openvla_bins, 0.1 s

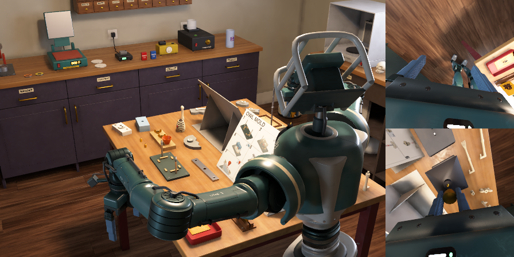R 455 -68 1978, 3 90 44, 98 -12 18, 29. L -192 272 1239, 1 90 44, 44 -40 80, 110. Base. Camera 1053, -1 -90 -44

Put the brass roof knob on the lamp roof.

127 133 131 128 128 128 0 128 128 128 128 128 128 255 128 128 128
